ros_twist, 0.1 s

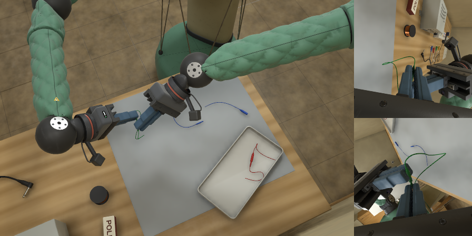R 827 173 142, -75 42 -51, 33 -42 -84, 3. L 838 207 141, 76 -40 -51, 34 -42 84, 6. Camera 1091 463 914, -37 -21 -90, -48 88 -1

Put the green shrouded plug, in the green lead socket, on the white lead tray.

right_twist: {linear: {x: 0.014, y: 0.006, z: 0.000}, angular: {x: 0.00, y: 0.00, z: 0.00}}
right_gripper: {position: 0.000}
left_twist: {linear: {x: 0.000, y: 0.000, z: 0.000}, angular: {x: 0.00, y: 0.00, z: 0.00}}
left_gripper: {position: 0.000}
